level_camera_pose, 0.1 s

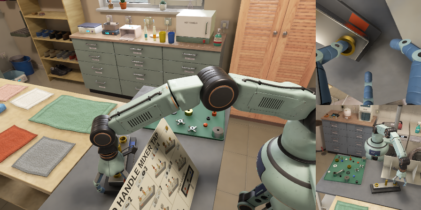R -186 667 451, -1 100 -2, 7 -1 -100, 87, tips 0 -49 146, 46 26 147, -46 26 147. Base. Camera 738, -3 59 81, 100 5 0
R454667363499600498507499400087t500500500i500500500m500500500 B500500500

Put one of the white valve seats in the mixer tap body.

R456667364500600499502499400099t500483499
